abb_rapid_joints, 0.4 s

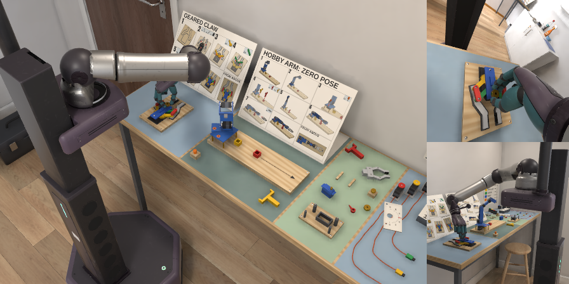R joints 37 99 63 83 -58 73 -114, 431 77 55, 0 0 -100, -86 51 0, 17, tips 15 29 124, 24 61 126, 6 62 126, -10 40 66, -21 39 60. Torso joints 862. Base. Camera -442 -1038 1248, 50 49 -72, 68 -74 -3
MoveAbsJ [36.9,98.8,63.0,83.4,-57.9,73.3,-114.0], vmax, fine, tool0;
g_MoveTo 17.1;
Set_thumb [14.6,29.5,124.4];
Set_index [24.4,60.9,125.9];
Set_middle [6.3,62.1,125.7];
Set_ring [-9.9,40.0,65.9];
Set_little [-21.3,38.6,59.9];
Set_torso [862.5];
Set_base [0.0,0.0,0.0];

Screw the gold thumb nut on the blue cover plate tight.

MoveAbsJ [42.7,99.3,62.6,87.4,-57.4,64.0,-102.1], vmax, fine, tool0;
g_MoveTo 0.0;
Set_thumb [15.6,39.1,121.9];
Set_index [23.2,56.8,124.3];
Set_middle [6.3,56.5,123.6];
Set_ring [-9.8,40.0,61.2];
Set_little [-20.1,39.0,55.1];
